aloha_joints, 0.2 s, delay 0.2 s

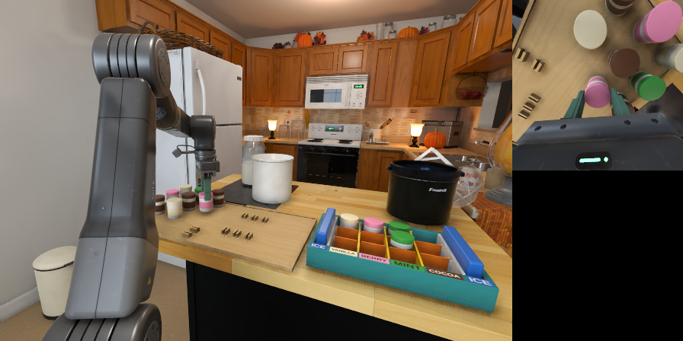R joints -59 32 69 0 79 73, 391 419 74, 0 0 -100, 24 97 0, 46. Torso joints 357. Base. Camera 66 -331 337, 56 80 -22, 82 -57 2
[-1.023, 0.556, 1.204, 0.001, 1.383, 1.266, 0.42, 0.357, 0.000, 0.000, 0.000]

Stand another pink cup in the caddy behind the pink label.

[-1.001, 0.501, 1.077, 0.001, 1.565, 1.244, 0.39, 0.357, 0.000, 0.000, 0.000]
